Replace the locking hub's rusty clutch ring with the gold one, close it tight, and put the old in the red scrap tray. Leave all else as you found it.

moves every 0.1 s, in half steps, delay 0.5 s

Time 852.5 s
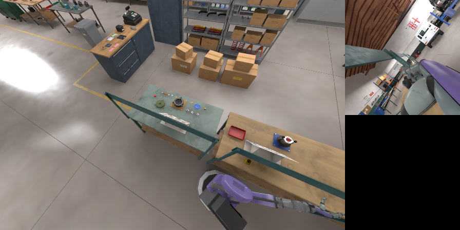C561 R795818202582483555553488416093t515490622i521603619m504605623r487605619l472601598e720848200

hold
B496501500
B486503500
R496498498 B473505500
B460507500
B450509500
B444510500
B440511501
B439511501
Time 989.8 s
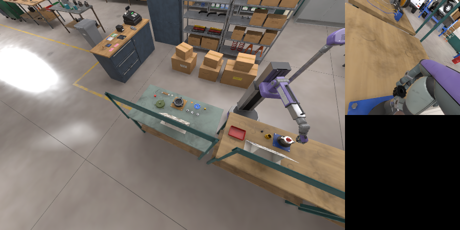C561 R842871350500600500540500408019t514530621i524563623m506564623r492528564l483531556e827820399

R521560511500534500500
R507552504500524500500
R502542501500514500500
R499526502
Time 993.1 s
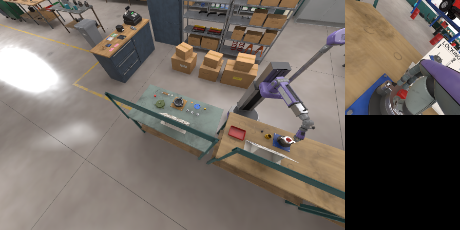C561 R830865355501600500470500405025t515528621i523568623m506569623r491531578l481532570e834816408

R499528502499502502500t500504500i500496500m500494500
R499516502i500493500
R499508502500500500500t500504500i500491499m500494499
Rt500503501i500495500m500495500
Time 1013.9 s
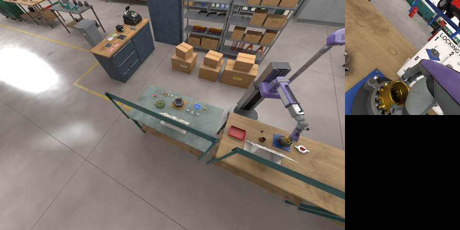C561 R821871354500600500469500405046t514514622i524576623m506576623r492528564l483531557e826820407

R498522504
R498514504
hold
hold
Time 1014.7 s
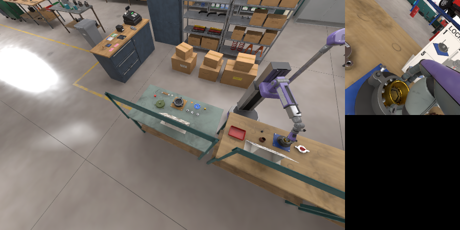C561 R821881354500600501470501405046t514514622i524576623m506576623r492528564l483531557e825828406

R499492502r499500500l500500501
R498482504t500499500i500501500m500501500r499500500l500500501
R499468502r500500501
R500440500t500497500i500503500m500503500r501500500
R505422498t500496500i500506500m500505500r500500503l501500504
R524430490t501499500l500501505
R545460479t501502500i500502500r499502508l500500505
R568498467500502500500r500502507l500501508
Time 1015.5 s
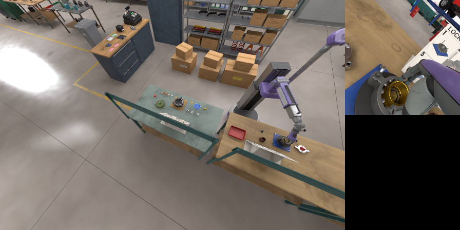C561 R821880354500600501470501405050t514512623i524578623m506578623r491528565l483531556e826827406

R584526459r500501505l500500505
R595540456498502499500r500501503
R597542455498502499500r500501503l500501502
R596544454l500501502
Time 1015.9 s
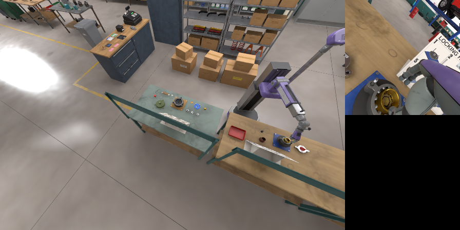C561 R823867353500600500470501405058t514509622i524583623m506582623r492528568l483531559e827817405

R594542453r500501502l500501505
R588540459500502500500
R576534464l500500502
R552528476498502499500l500500501
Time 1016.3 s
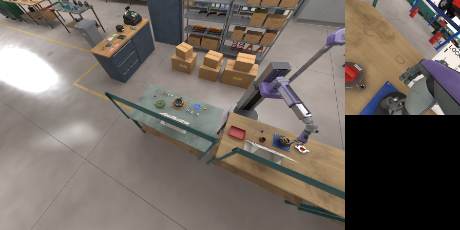C561 R840870344500600500468500405056t515512622i524583623m506583623r492530575l482531566e842819397

R530520487
R511512497
R502510501500502500500
R499506502
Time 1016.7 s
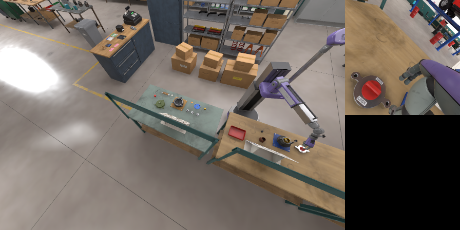C561 R860879335500600501467501406056t515512622i524583623m506583623r491531578l482532570e860827386

R499502502
hold
hold
hold
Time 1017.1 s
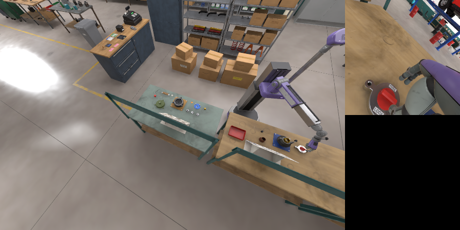C561 R868885331500600500466500406056t515512622i524583623m506583623r491531578l482532570e867832382

R498500504t500504500i500501500m501496500
R498504504t500507500i500497500m501493500
R499508502t500510500i500494500m500490500
R499514502t500509500i500492500
R499518502i500494500m500494500
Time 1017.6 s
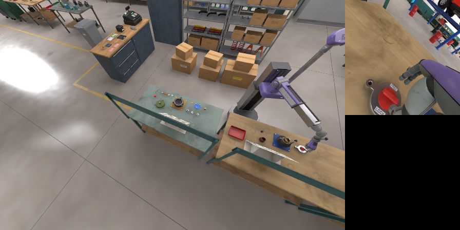C561 R868886331500600500465500406056t515512622i524583623m506583623r491531578l482532570e867833382

R499522502t500504500i500495500m500496500
R499524502i500493500m500497500
R498524504t500501499i500493499m500498499
R498522504t500501500i500496500m500499500
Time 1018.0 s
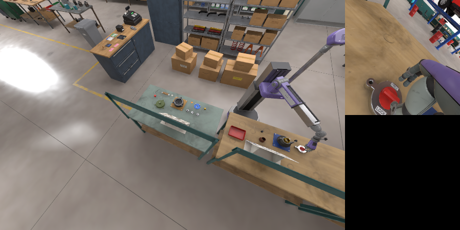C561 R868888331500600500465500406042t515520623i524579623m506575623r491531578l482532570e867834382

R497516501t500502500i500495500m500498500
R497510501t500505500i500495500m500495500
R499506502t500506500i500492499m500495500
Rt500506500i500493499m500495500
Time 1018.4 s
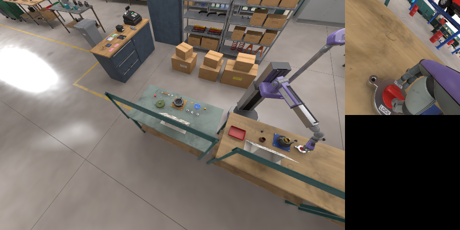C561 R868892331500600501465500406031t515525623i524573623m506570623r491531578l482532570e867838382

Rt500505500i500496499m500495500
Rt499505500i500499500m500495500
Rt499505500m500495500
Rt500500499m500495500
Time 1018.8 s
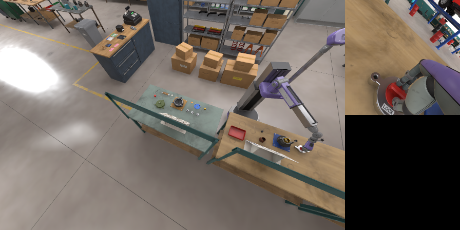C561 R868896331500600500465500406024t515527622i524566623m506567623r491531578l482532570e867842382

Rt500506498i499497499m500498499
Rt501515494i498492498m500494497r500499496l501500498
Rt503524490i498488497m499490495l501499496
Rt503525489i498488496m499489494r500499496l502499496
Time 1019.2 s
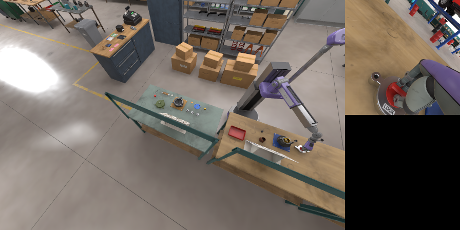C561 R868897331500600500465500406012t515533623i524561623m506560623r491531578l482532570e867843382

Ri498487496m499488494r500499496l502499496
Rr500499496l502500496
Rr500499496l501499496
Rr500499496l501499496
R496494503r500499496l500499496
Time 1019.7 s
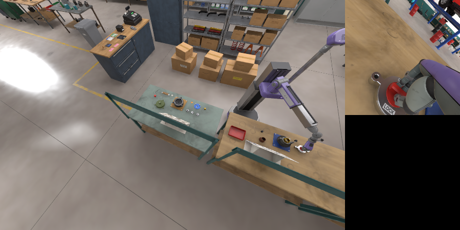C561 R869897331500600500465500406009t515535622i523560622m506559623r492531576l482532568e867843382

R496482503
R499464502r500499496
R499434502
R499406502r500500496l500501499
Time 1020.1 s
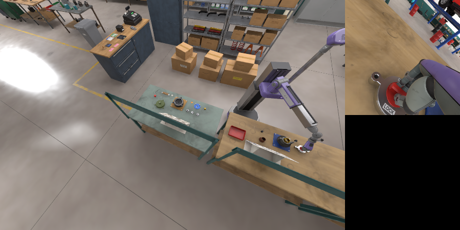C561 R869897331500600500465500406009t515535622i523559622m506558622r492529572l484530562e867843382

R498388504498502499500
R498386504
R486398508r500500497
R469414515
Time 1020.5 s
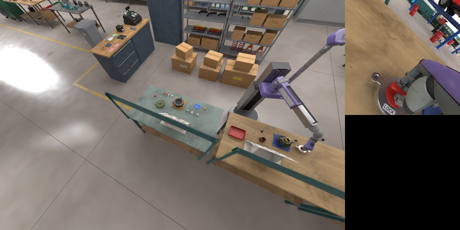C561 R868894331500600501465500406009t515535622i523559622m506558622r492528568l484530559e867840382

R441444529
R421470541500502500500
R404488550
R399494552
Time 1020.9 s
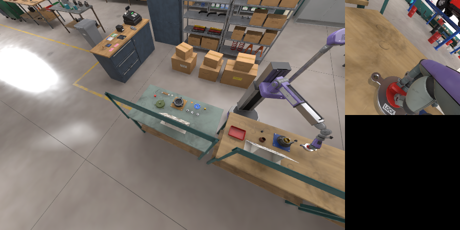C561 R868871331500600500465500406009t515535622i523559622m506558622r492528566l483531557e867823383

R396496553
R399496552502502501500
R403496549
R411496547
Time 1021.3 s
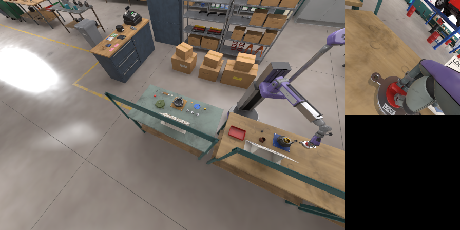C561 R855861337500600500464500407009t515535622i523559622m506558622r492528564l483531557e858812388

R433496536
R458494523
R480496512
R493496505
